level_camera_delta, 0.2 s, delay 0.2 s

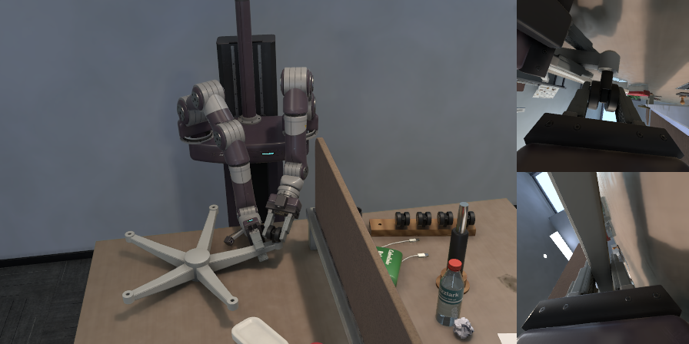R -44 1085 1437, 21 -1 -98, 21 98 4, 30. L -2 1028 1442, -34 57 -75, 91 0 -41, 45. Base. Camera 1146, -2 49 87, 100 5 0

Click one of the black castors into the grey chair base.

R500500500500500500519 L500500500500500500515
